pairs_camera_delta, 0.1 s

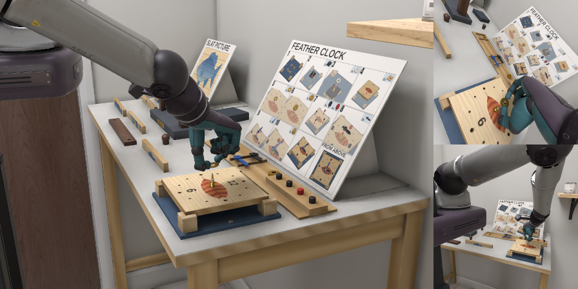R -4 43 895, 9 93 35, 62 -33 71, 9, tips 18 30 107, 18 62 108, 6 44 65, -10 42 57, -21 41 52. Base. Camera 410, -2 -95 -32

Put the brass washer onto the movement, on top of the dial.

position x=-1 y=+8 z=-5 rotation rx=+0.0 ry=-0.9 rz=+2.5 grip=-9 thumb thumb_x=+0 thumb_y=+2 thumb_z=-2 index index_x=+1 index_y=-5 index_z=-2 middle middle_x=+0 middle_y=+0 middle_z=+0 ring ring_x=+0 ring_y=+0 ring_z=+0 little little_x=+0 little_y=+0 little_z=+1 | base forward=+0 left=+0 turn_left=+0.0
